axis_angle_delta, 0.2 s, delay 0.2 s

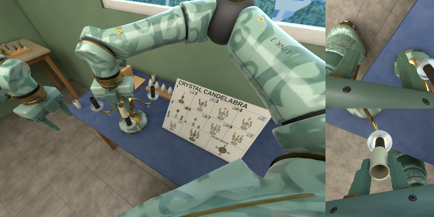R 430 6 298, 1 0 -100, -29 -96 0, 28. L 499 235 253, 0 -1 -100, 82 -57 1, 58. Base. Head -22 51. Camera 123 -28 633, 59 -23 -77, -37 -93 0

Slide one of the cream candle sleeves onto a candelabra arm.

right position: 0.0 0.0 -0.7; gripper: 1.8
left position: 0.0 0.0 0.0
